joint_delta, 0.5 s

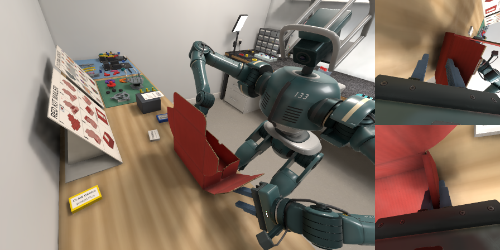R joints 117 36 -124 113 -104 57 84, 500 -136 24, 44 5 -90, -2 -100 -7, 9. L joints 74 62 -75 95 -51 60 23, 498 186 65, 12 -80 -58, -1 -59 81, 37. Torso joints 243. Base. Camera 797 346 535, -43 -68 -59, -86 50 5

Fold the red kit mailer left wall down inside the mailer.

R497471493494481522514492 L580408438558334434706505 B500500500
